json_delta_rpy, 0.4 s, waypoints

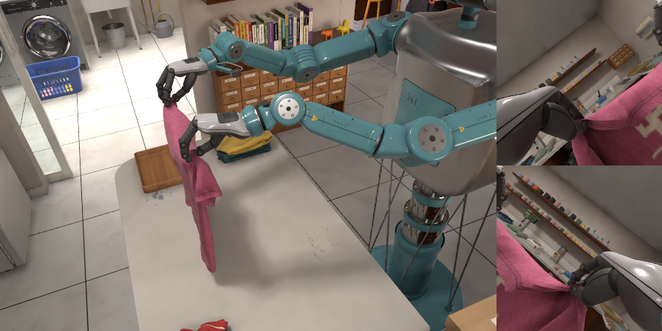R 779 -212 431, 60 14 -79, 79 9 61, 0, tips 18 45 122, 28 54 125, 4 52 124. L 783 49 430, 60 -16 -79, -78 11 -61, 0, tips 16 -45 122, 17 -58 125, 3 -52 123. Base. Camera 875 715 899, -24 -75 -61, -93 36 -7

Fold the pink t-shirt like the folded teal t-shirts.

{"right": {"position": {"x": 21.7, "y": -2.8, "z": -39.3}, "rotation": {"roll": -0.1, "pitch": -2.5, "yaw": 0.0}, "thumb": {"thumb_x": 0.7, "thumb_y": 21.7, "thumb_z": -11.0}, "index": {"index_x": -8.6, "index_y": -17.8, "index_z": -7.5}, "middle": {"middle_x": 0.4, "middle_y": -6.2, "middle_z": -2.8}}, "left": {"position": {"x": 19.8, "y": -2.0, "z": -39.9}, "rotation": {"roll": -0.1, "pitch": -2.0, "yaw": 0.4}, "thumb": {"thumb_x": 2.4, "thumb_y": -22.8, "thumb_z": -11.7}, "index": {"index_x": 3.1, "index_y": 20.1, "index_z": -9.0}, "middle": {"middle_x": 0.9, "middle_y": 5.4, "middle_z": -2.7}}, "base": {"forward": 0.0, "left": -0.2, "turn_left": 0.0}}
